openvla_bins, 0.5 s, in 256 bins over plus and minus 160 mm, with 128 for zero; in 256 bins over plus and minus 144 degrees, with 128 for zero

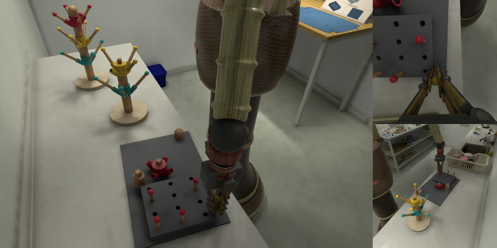R 80 231 720, -2 76 65, 95 -19 26, 10. Base. Camera 697, -1 -76 -65

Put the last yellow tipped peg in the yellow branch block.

127 112 114 128 128 128 0 128 128 128
